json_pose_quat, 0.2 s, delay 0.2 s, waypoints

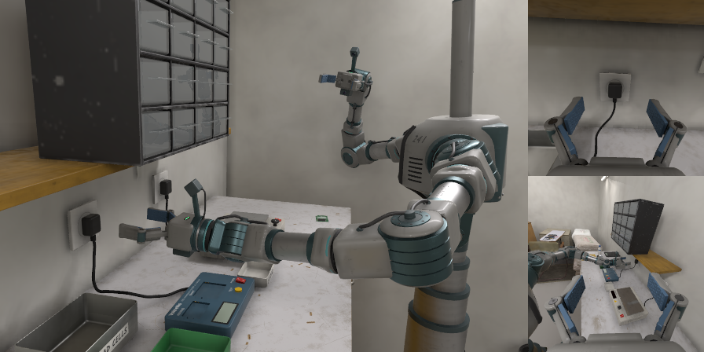R 345 -126 464, 31 95 -7, 94 -30 17, 96. L 693 448 168, 100 2 9, 2 -100 0, 96. Camera 280 1115 430, 22 -95 -21, -97 -23 3
{"right": {"position": [0.345, -0.126, 0.464], "rotation": [0.352, -0.555, -0.477, -0.584], "gripper": 0.096}, "left": {"position": [0.693, 0.448, 0.168], "rotation": [0.008, -0.676, -0.008, -0.737], "gripper": 0.096}}

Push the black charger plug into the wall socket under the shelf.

{"right": {"position": [0.346, -0.126, 0.464]}, "left": {"position": [0.664, 0.447, 0.176], "rotation": [0.005, -0.697, -0.004, -0.717]}}
